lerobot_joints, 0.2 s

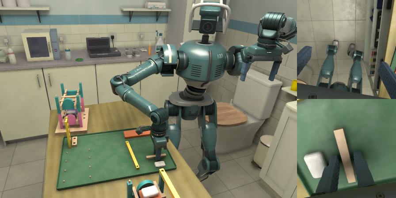R joints 63 58 -74 97 -105 84 -59, 461 -315 22, 0 0 -100, -99 -12 0, 25. L joints 135 12 -112 67 -46 99 -131, 477 62 406, 0 0 -100, 0 -100 0, 110. Torso joints 410. Base. Camera 1202 -458 691, -88 11 -45, 11 99 4
{"right_j1.pos": 62.6, "right_j2.pos": 57.8, "right_j3.pos": -74.2, "right_j4.pos": 96.6, "right_j5.pos": -104.9, "right_j6.pos": 84.0, "right_j7.pos": -59.4, "right_grip.pos": 22, "left_j1.pos": 134.6, "left_j2.pos": 12.1, "left_j3.pos": -112.1, "left_j4.pos": 66.9, "left_j5.pos": -46.3, "left_j6.pos": 98.5, "left_j7.pos": -130.6, "left_grip.pos": 100, "t1.pos": 410.4, "forward.pos": 0.0, "left.pos": 0.0, "turn_left.pos": 0.0}

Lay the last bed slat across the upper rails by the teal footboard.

{"right_j1.pos": 62.3, "right_j2.pos": 57.7, "right_j3.pos": -74.3, "right_j4.pos": 96.4, "right_j5.pos": -105.1, "right_j6.pos": 83.7, "right_j7.pos": -59.5, "right_grip.pos": 22, "left_j1.pos": 134.6, "left_j2.pos": 12.1, "left_j3.pos": -112.1, "left_j4.pos": 66.9, "left_j5.pos": -46.3, "left_j6.pos": 98.5, "left_j7.pos": -130.6, "left_grip.pos": 100, "t1.pos": 410.4, "forward.pos": 0.1, "left.pos": 0.0, "turn_left.pos": 0.0}
